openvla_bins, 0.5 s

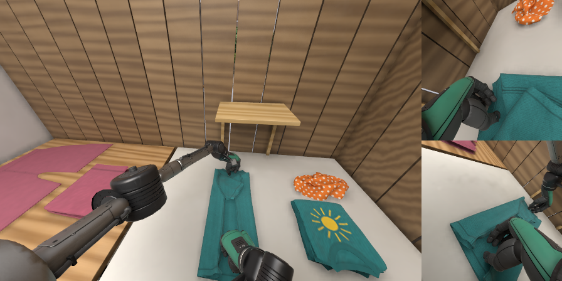R 56 355 421, 0 85 53, -35 -50 80, 18, tips 15 31 124, 21 63 125, 4 64 126, -13 64 122, -28 65 109. L 110 162 726, 1 85 53, -81 32 -49, 19, tips 15 -31 124, 21 -65 125, 4 -65 125, -12 -64 122, -28 -66 110. Base. Camera 1344, -1 -84 -54

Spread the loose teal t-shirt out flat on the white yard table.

136 94 115 128 128 128 91 128 127 128 128 130 128 128 130 127 128 130 128 128 130 128 121 101 109 128 107 114 92 128 130 128 128 129 128 128 128 128 128 126 128 128 126 128 128 128 128
